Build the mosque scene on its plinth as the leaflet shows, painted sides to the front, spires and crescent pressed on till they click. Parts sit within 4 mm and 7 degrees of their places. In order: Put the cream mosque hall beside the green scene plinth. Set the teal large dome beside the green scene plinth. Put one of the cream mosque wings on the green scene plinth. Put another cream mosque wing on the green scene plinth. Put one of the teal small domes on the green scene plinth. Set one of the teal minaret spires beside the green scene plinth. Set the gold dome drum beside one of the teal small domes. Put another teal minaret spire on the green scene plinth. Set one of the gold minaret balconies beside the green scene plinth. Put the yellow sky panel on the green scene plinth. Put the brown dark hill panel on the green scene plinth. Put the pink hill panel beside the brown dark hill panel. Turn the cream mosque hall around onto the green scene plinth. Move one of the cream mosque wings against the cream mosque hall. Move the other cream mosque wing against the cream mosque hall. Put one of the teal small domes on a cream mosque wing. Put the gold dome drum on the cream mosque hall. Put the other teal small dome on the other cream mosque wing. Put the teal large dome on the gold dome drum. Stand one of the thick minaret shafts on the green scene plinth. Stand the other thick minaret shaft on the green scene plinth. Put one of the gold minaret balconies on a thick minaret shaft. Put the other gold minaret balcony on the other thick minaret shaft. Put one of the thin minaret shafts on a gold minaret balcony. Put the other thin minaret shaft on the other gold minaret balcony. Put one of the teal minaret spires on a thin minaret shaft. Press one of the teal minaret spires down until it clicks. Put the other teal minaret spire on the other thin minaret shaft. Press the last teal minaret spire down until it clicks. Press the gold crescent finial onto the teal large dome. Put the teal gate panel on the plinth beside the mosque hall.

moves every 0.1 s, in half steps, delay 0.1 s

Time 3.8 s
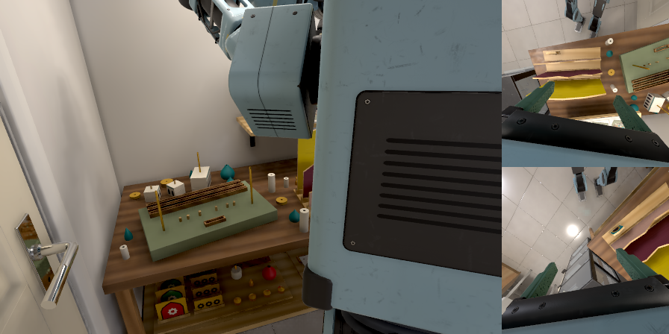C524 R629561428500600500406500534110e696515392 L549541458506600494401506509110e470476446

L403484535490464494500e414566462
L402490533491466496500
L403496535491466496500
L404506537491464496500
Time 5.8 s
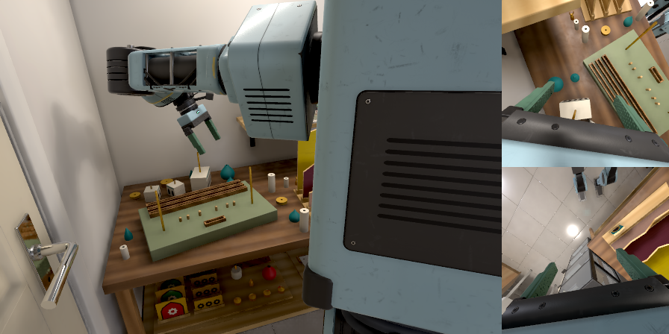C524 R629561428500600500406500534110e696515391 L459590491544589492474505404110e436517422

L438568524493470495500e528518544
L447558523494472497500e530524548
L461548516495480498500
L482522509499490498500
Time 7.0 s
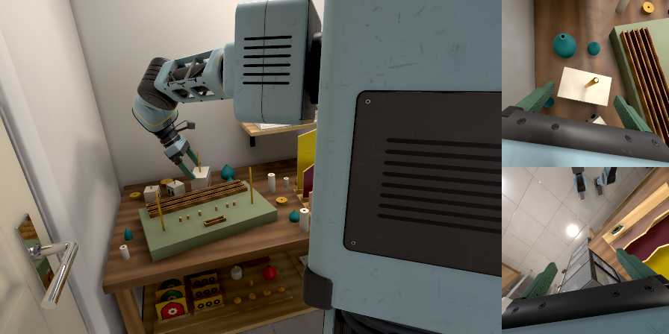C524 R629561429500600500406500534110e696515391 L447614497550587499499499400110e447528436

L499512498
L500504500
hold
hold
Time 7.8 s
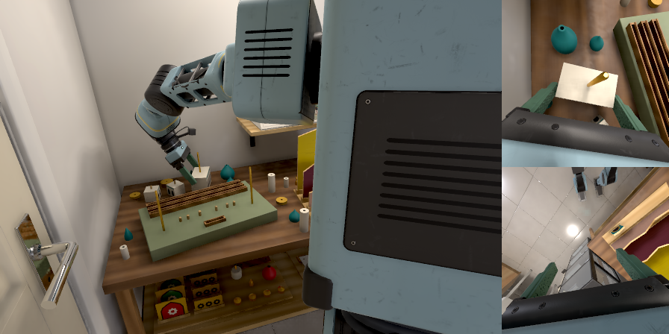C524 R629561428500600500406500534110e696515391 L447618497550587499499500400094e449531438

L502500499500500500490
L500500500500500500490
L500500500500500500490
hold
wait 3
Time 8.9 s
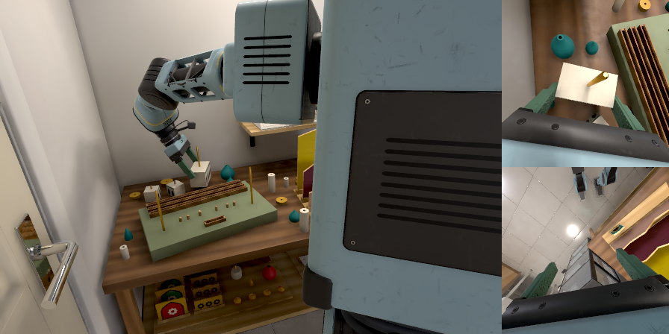C524 R629561429500600500406500534110e696515391 L448608495549587495490500401094e444524434

L540452434499526498500
L550482415499528498500
L554496409499528498500
L554498409499526498500
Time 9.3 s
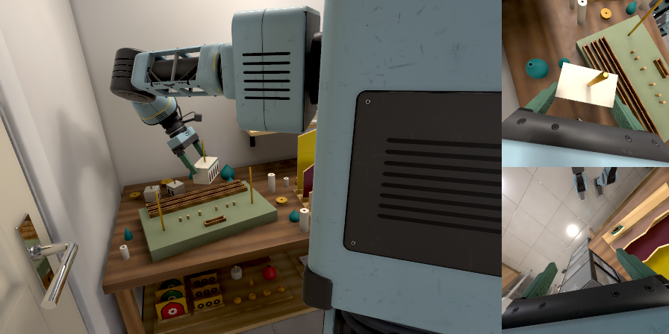C524 R629561428500600500406500534110e696515391 L457602479547587485470500405094e434519418

L554498409499526498500
L554498409499528498500e478502441
L554498409499528498500e484506443
L554498409499528498500
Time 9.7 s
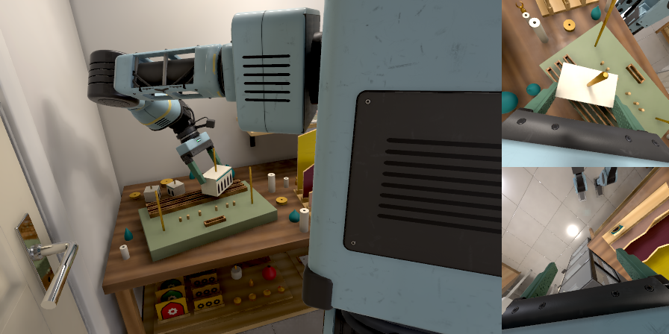C524 R629561428500600500406500534110e696515391 L469602459543587476451500413094e430519404

L551500408499526498500
L552498409499526498500
L552498409499528498500
L552498409499528498500e496496471
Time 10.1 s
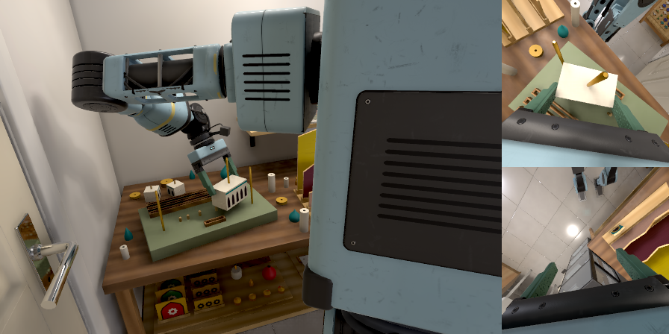C524 R629561428500600500406500534110e696515391 L478602442538587469436500423094e428519397

L552498409497526499500e497498477
L550498410498526501500e499496485
L550502410500528500500e500496491
L548508420499526498500e502500508
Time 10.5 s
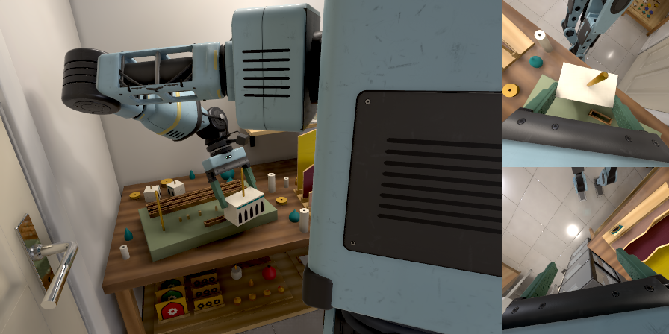C524 R629561428500600500406500534110e696515391 L491602420529587461420500440094e428518391

L530530462499524498500e506502546
L506554508500524500500e513500586
L494560523498520501500e520504589
L494548519500512500500e517508561
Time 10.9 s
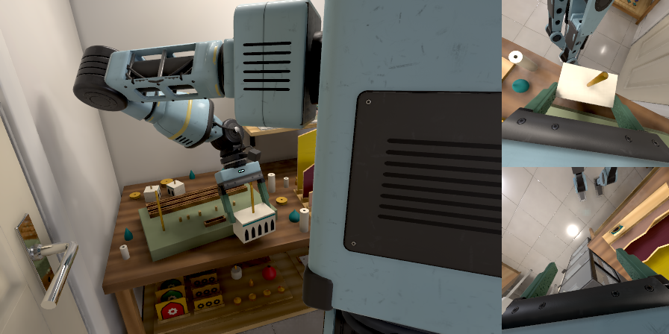C524 R629561428500600500406500534110e696515391 L494611416523587456412500453094e429518401

L497526508500506500500
hold
L499500498
hold
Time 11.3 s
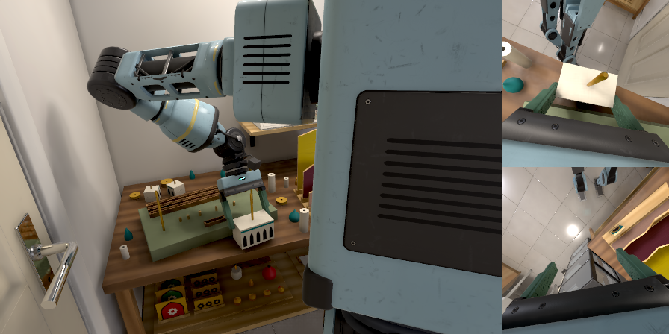C524 R629561428500600500406500534110e696515391 L494616418521587455410500457094e431519410

L498500501
L496506502
L494514501
L496512500
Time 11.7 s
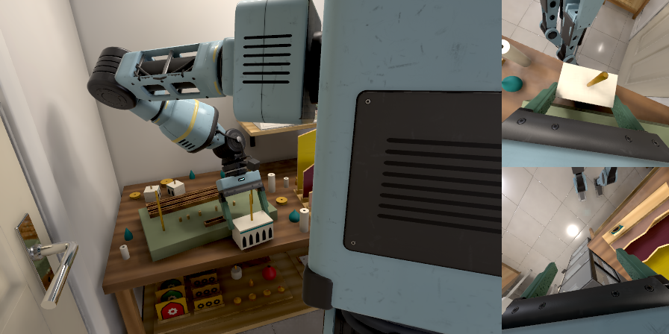C524 R629561428500600500406500534110e696515391 L493617418521587455410500457094e432519410

L498508501502500499500
hold
hold
L500502500500500500513
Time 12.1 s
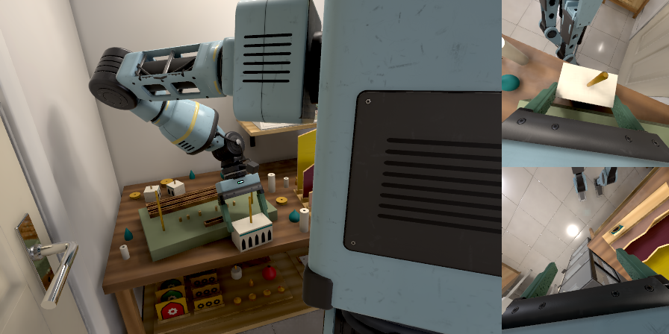C524 R629561428500600500406500534110e696515391 L493618418521587455410500457094e432519411

hold
hold
hold
L500496500
L500472500
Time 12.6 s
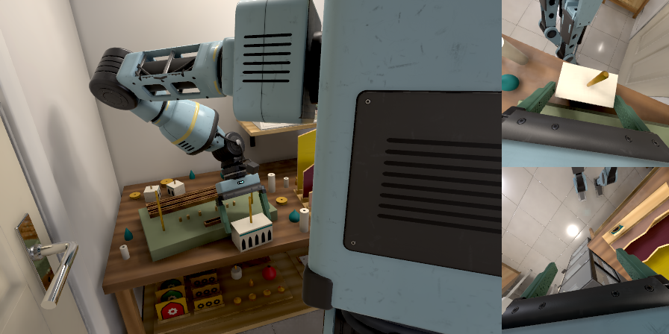C524 R629561428500600500406500534110e696515391 L493618418521587455410500457107e432519411

L501444502502500499500
L501422506506504499500
L502412512510508502500
L504410529515510503500
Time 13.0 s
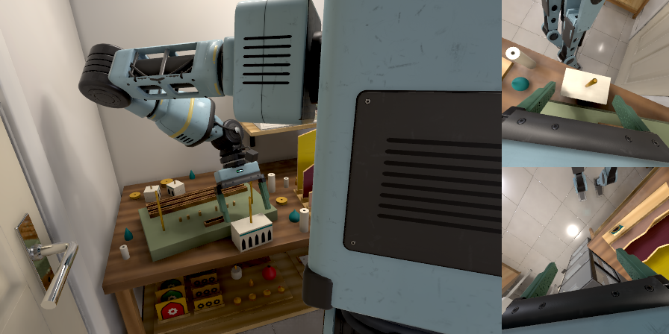C524 R629561428500600500406500534110e696515391 L493605419521588458409502458107e429516400

L505416547517512502500
L507430569517514502500e500506509
L511444585517514502500e509514538
L512460595517514502500
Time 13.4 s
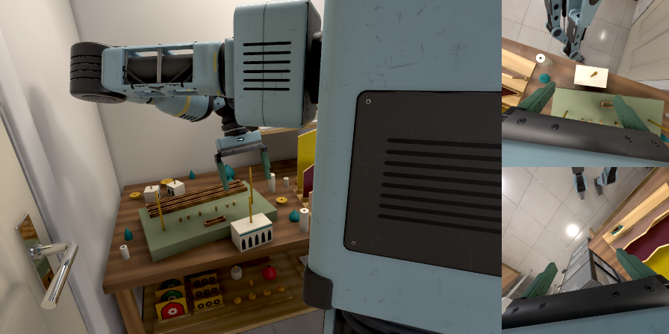C524 R629561428500600500406500534110e696515391 L494588431515594468406505467107e429516401

L514472599517514502470
L514478603519512501500
L514486603519512501500
L514488603519514501500
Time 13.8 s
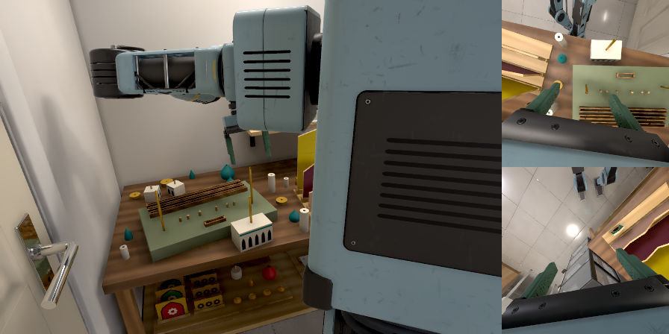C524 R629561428500600500406500534110e696515392 L497582452511597480403507477077e433517415

L512488600519512501500
L511490585517510502500
L510492567513508502500
L504496538508504503500
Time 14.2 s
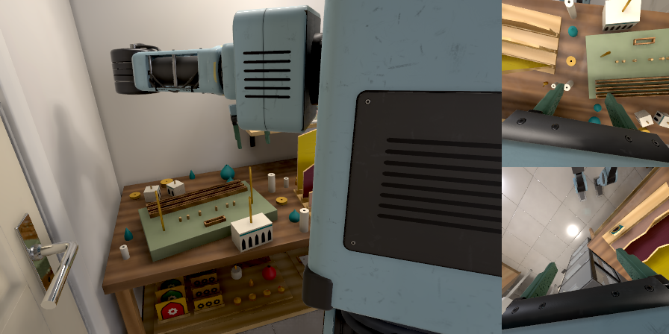C524 R629561428500600500406500534110e696515392 L499580470509599490401508486077e437517423

hold
hold
hold
L500498500
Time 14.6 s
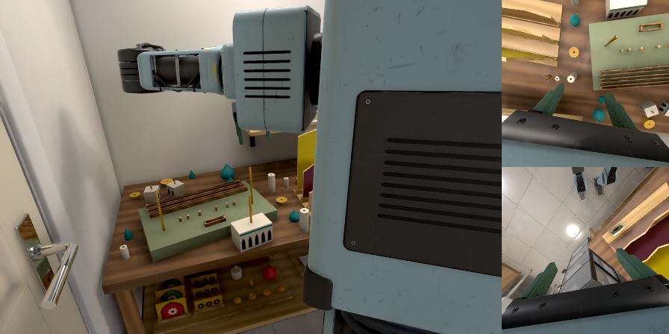C524 R629561428500600500406500534110e696515392 L500579475508599493401507488077e439517426

R500498500
R500496500e503504505 L500496500e497504499
Re506514515 Le497514499
Re507522521 Le496526500
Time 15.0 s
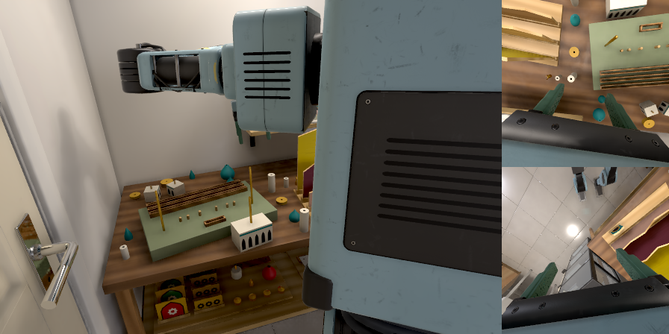C524 R629561428500600500406500534110e697517393 L500579475508599493401507488077e439518426

Re508524523 Le496532500
Re506524524 Le496536500
Re504528525 L501498502e498540501
Re503526523 Le499542503
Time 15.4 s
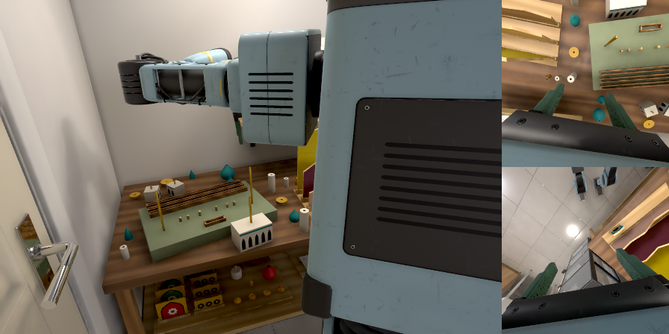C524 R629561428500600500406500534110e698522398 L500579475508599493401507488077e438526427

R500498500e502524521 Le499540503
R500502500e500524518 L500500500e499536503
Re499518514 Le502528504
R500502500e498514510 L500502500e502522504
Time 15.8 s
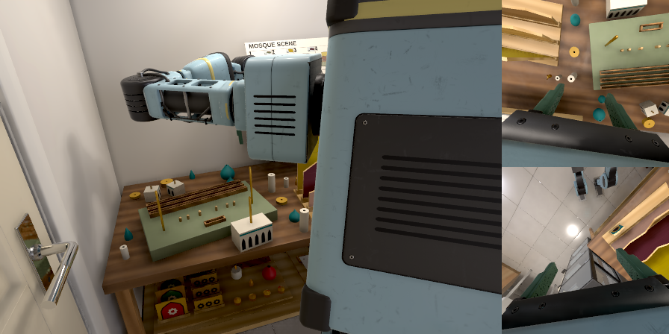C524 R629561428500600500406500534110e698527402 L500579475508599493401507488077e438534427

Re499510507 Le501514502
hold
hold
hold
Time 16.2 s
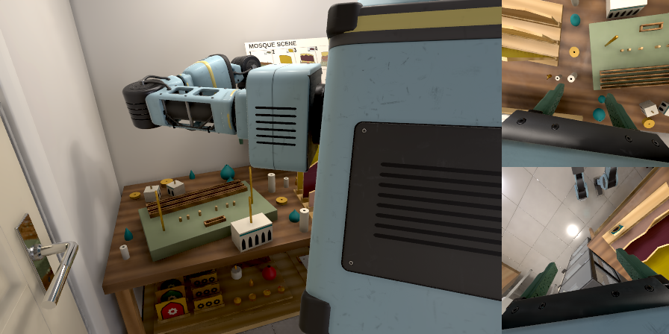C524 R629561428500600501406500534110e698528403 L500579475508599493401507488077e438536428

hold
hold
B500500501
B503496509
B509490523
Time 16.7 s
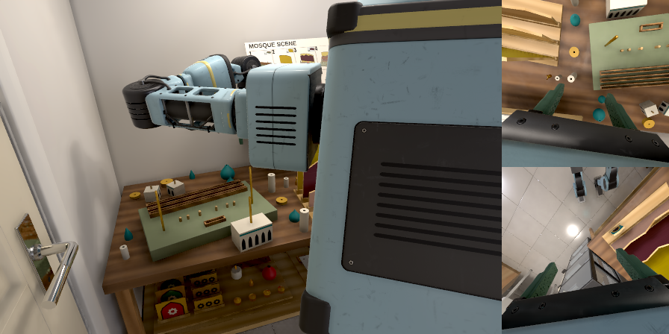C524 R629561429500600500406500534110e698529404 L500579475508599493401507488077e438536427

B517484540
B523478553
B527474562
B528473567
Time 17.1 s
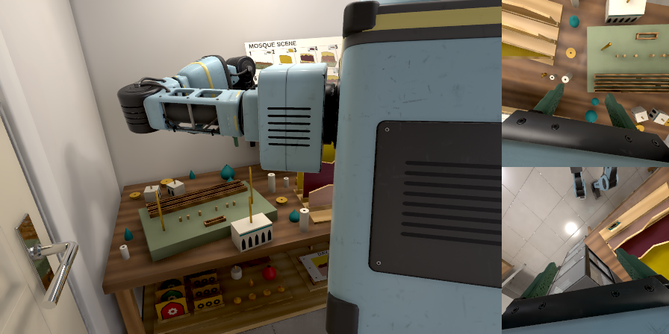C524 R629561441500600500402500521110e701529429 L495579470509599494403507475077e441536412

B528473568
B527475564
B523478555
B517483543
